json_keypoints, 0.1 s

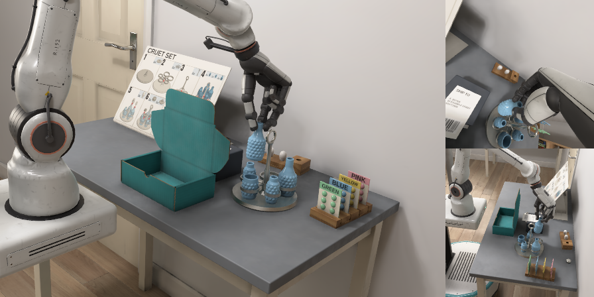R 595 -178 975, -18 -17 -97, 97 -18 -14, 11, tips 20 49 176, 34 79 178, 9 81 177, -14 61 80, -31 59 72. Base. Camera -476 -986 1388, 71 62 -35, 68 -73 8
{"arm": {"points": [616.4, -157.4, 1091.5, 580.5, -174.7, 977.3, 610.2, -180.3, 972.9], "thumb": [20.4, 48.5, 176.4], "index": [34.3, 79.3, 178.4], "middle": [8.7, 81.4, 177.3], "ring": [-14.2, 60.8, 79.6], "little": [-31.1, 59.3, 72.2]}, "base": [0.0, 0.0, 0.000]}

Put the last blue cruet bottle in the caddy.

{"arm": {"points": [617.4, -196.4, 1076.5, 587.4, -216.2, 961.5, 606.8, -219.9, 958.8], "thumb": [22.0, 57.9, 173.7], "index": [32.5, 72.8, 176.0], "middle": [8.3, 78.0, 176.0], "ring": [-14.7, 60.8, 79.6], "little": [-30.3, 58.8, 72.7]}, "base": [0.1, 0.0, 0.000]}
